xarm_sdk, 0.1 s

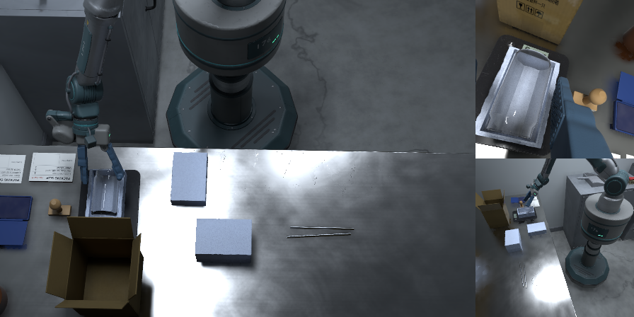R 159 -679 144, 47 -52 -71, -68 -73 9, 78. Camera 908 -843 1758, -29 28 -92, 69 72 0
arm.set_servo_cartesian([158.8, -678.9, 143.9, 173.0, -44.1, -38.4])
arm.set_gripper_position(736)

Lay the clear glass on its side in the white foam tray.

arm.set_servo_cartesian([149.1, -667.1, 167.8, 173.2, -44.0, -38.4])
